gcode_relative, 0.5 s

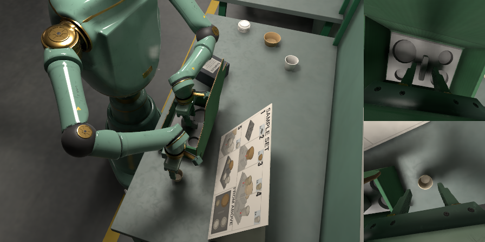R 436 -236 86, 0 0 -100, 28 -96 0, 66. L 363 -23 82, 17 4 -99, 25 -97 1, 40. Base. Camera 753 -651 1155, -32 46 -83, 84 55 -2

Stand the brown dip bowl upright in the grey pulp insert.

T2 G91 G1 X-16.8 Y43.1 Z40.3 A-0.2 B0.5 C5.8 S103.3
